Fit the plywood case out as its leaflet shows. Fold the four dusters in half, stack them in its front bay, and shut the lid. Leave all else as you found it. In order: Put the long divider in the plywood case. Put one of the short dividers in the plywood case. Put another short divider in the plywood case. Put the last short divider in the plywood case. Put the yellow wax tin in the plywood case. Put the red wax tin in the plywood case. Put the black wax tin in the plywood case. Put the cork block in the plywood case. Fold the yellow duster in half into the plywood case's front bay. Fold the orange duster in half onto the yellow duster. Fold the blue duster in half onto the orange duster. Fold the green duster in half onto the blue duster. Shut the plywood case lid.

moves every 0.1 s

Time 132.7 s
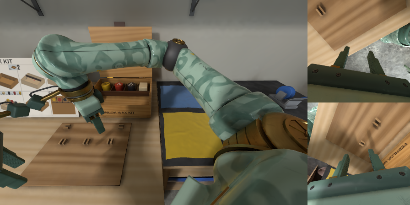C540 R450576304500600500429500570050e515530337 L417576270501600501572500430048e389516204 E454540

B495491432
B494490427
B494490424
B494490422
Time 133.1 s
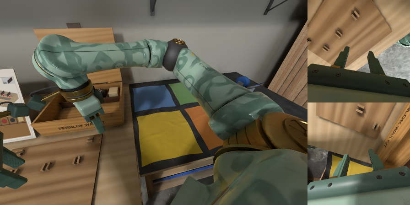C540 R450576304500600500429500570050e515530337 L417576270500600500572500430048e389516203 E454540

B494490420
B494490421
B495490422
B495490425
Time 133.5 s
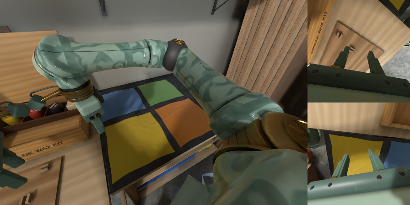C540 R450576304500600500429500570050e514530337 L417576270500600500572500430048e389516203 E454540

B495490428
B495491433
B496492440
B496493447
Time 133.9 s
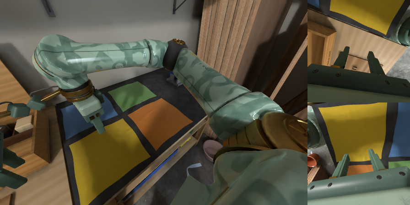C540 R450576304500600500429500570050e514530337 L417576270500600500572500430048e389516203 E454540

B497494455
B497496464
B498497473
B499498483
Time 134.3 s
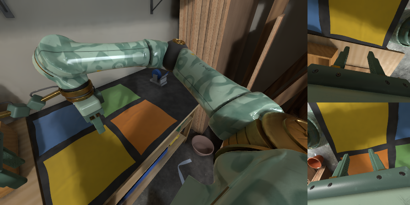C540 R450576304500600500429500570050e514530337 L417576270500600500572500430048e389516203 E454540

B500499493
hold
hold
hold
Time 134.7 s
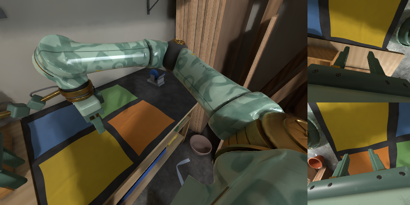C540 R450576304500600500429500570050e515530337 L417576270500600500572500430048e389516204 E454540

hold
E501500
E515500
E543502
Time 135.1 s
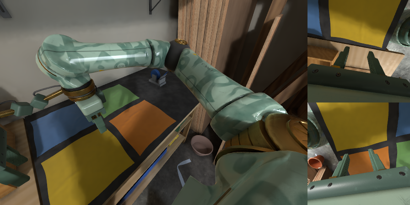C540 R453576306500600500431500572050e518530337 L419576272500600500569500428048e389516207 E456540

E577503
E606505
E622505
E622505
